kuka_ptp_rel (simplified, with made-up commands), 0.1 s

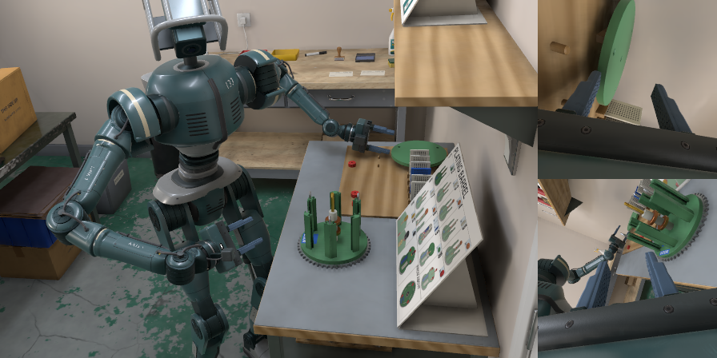R joints 46 55 -63 91 -24 62 -47, 435 -124 163, -8 99 -8, 62 -1 -79, 46. L joints 106 140 -146 110 95 31 60, 236 613 68, 84 51 -17, 15 10 98, 66. Torso joints 445. Base. Camera 1310 -680 905, -71 50 -50, 62 78 -8

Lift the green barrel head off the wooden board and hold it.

R: PTP_REL {A1 3.46, A2 -2.90, A3 -3.94, A4 -2.15, A5 2.83, A6 -0.42, A7 4.34}
L: PTP_REL {A1 -0.04, A2 0.01, A3 0.06, A4 0.05, A5 0.06, A6 -0.03, A7 -0.05}
